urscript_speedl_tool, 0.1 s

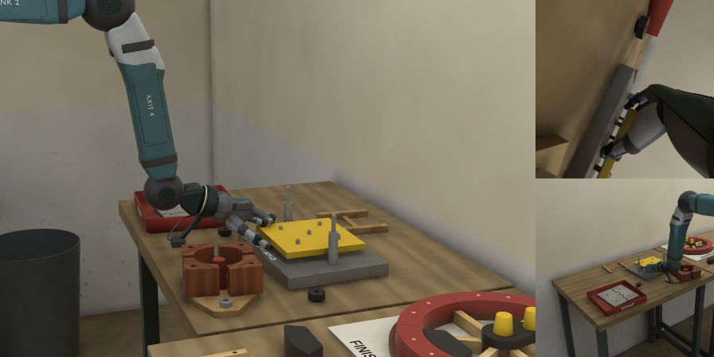R 13 471 1408, 84 42 -34, 37 1 93, 56, tips 18 -2 124, 17 94 126, 7 44 72. Base. Camera 1361, 0 24 97, 100 0 0

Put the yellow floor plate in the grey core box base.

speedl(in_tool([0.008, 0.002, 0.006, 0.06, 0.22, 0.04]), a=5)
rq_move(111)
set_thumb([0.000, 0.000, 0.000])
set_index([0.000, 0.000, 0.000])
set_middle([0.000, 0.000, 0.000])
set_base([0.000, 0.000, 0.00])
